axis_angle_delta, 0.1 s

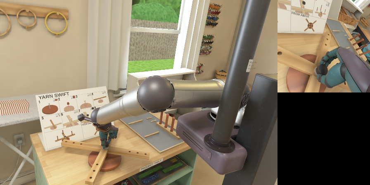R 396 378 883, 0 0 -100, 80 -60 0, 25, tips 14 26 124, 24 66 125, 6 66 125, -10 42 56, -22 41 51. Camera -418 611 1479, 85 -40 -35, -40 -91 9

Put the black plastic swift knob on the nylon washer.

position: -0.1 0.0 -0.1; rotation: -0.02 0.00 -1.00 34.0; gripper: 1.0; thumb: 0.1 2.7 -0.9; index: -0.2 -1.2 -0.4; middle: 0.0 -1.3 -0.5; ring: 0.0 0.0 0.0; little: 0.1 0.0 0.0
